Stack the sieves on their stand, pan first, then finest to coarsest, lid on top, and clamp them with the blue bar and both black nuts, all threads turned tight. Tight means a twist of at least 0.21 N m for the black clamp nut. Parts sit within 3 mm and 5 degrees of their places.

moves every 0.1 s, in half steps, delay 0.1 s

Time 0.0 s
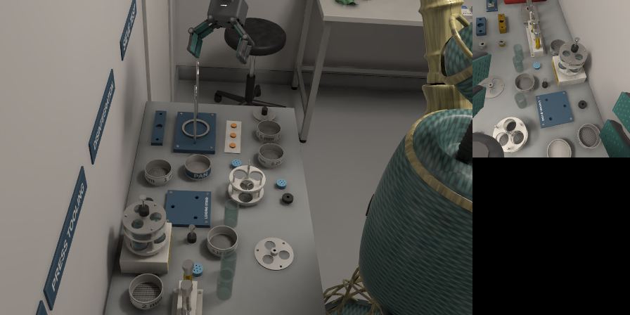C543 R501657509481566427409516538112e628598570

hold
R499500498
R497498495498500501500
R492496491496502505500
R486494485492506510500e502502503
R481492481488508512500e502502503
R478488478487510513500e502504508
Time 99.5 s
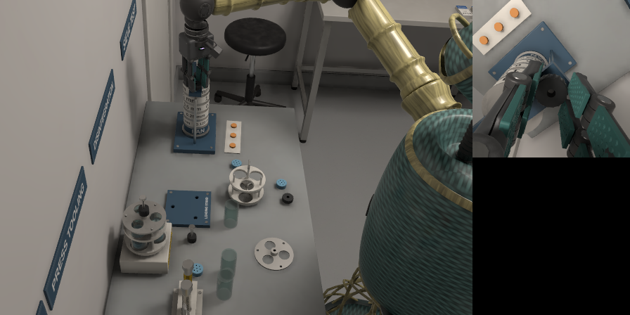C543 R487701547500600500407500462029e595649600

R502502499500606500500
R502502499500606500500
R502502499500606500500
R502502499502606499500e505472485
R502502499502606499500
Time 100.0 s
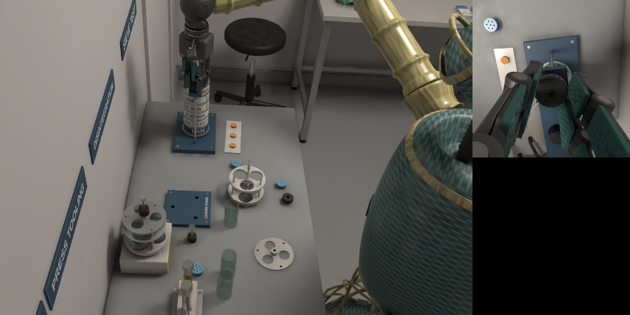C543 R487701547500600500418500557029e597640597

R502502499502606499500
R502502499502606499500
R502502499502608499500
R502502499502610499500
R502502499502610499500
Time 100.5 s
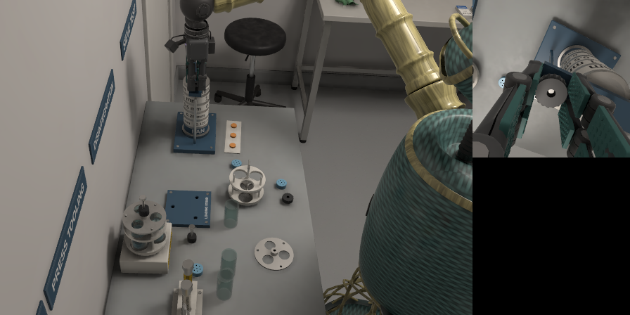C543 R487701547500600500504500600029e598631591

R502504499502612499500
R502504499502610499500
R502504499502612499500
R502504499502612499500
R503504501501610497500
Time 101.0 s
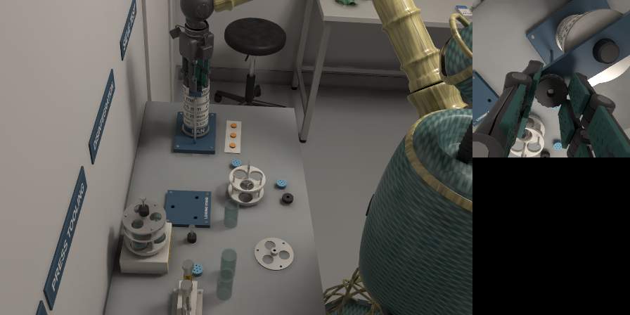C543 R487701547499600500589501546029e600619581

R503504501501612497500
R503504501501612497500
R503504501501612497500
R503504501502612496500
R503504501502608496500
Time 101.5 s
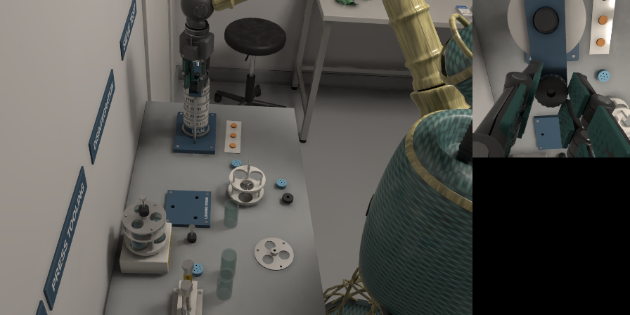C543 R487701547499600499589501455029e601610571

R503504501501594497500
R503504501501560497510
R503504501501494497500
R503504501501436497500
R501502502500404500500
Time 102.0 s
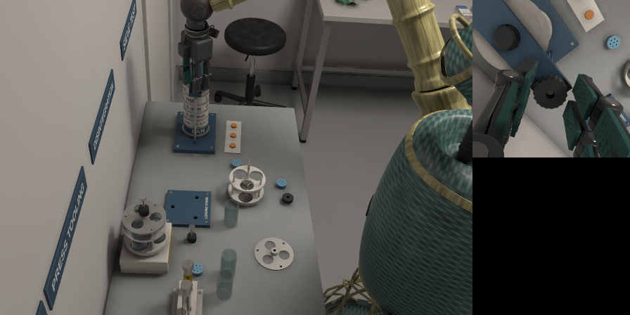C543 R487701547500600500570500429039e600605563

R499500498500392500500
R499500498500388500500
R499498498500388500500
R500500500499390498500
R500500500499390498500
